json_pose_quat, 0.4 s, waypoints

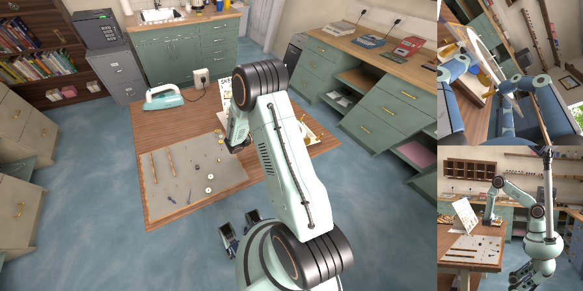R 357 -290 159, -3 -100 6, -86 6 52, 68, tips 0 -58 146, -9 -4 123, -53 24 146. Base. Head -24 55. Camera 41 182 679, 52 -23 -82, -41 -91 0
{"arm": {"position": [0.357, -0.290, 0.159], "rotation": [0.640, 0.591, -0.345, 0.349], "gripper": 0.068, "thumb": [0.000, -0.058, 0.146], "index": [-0.009, -0.004, 0.123], "middle": [-0.053, 0.024, 0.146]}, "base": [0.000, 0.000, 0.000], "head": [-0.420, 0.960]}

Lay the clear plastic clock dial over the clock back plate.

{"arm": {"position": [0.359, -0.364, 0.152], "rotation": [0.647, 0.584, -0.354, 0.338], "thumb": [0.000, -0.054, 0.147], "index": [-0.016, -0.012, 0.125], "middle": [-0.046, 0.027, 0.146]}, "base": [0.000, 0.000, -0.001], "head": [-0.418, 0.958]}
